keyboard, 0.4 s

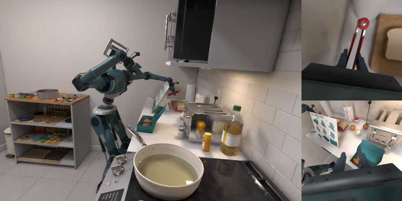R -56 100 1094, 62 62 48, 62 -1 -79, 36. L 339 390 1998, 41 89 19, -4 22 -97, 25. Base. Camera 470, 1 24 97, 100 -6 0

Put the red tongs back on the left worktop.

L> d21 f34 w8 e1 l7 x2
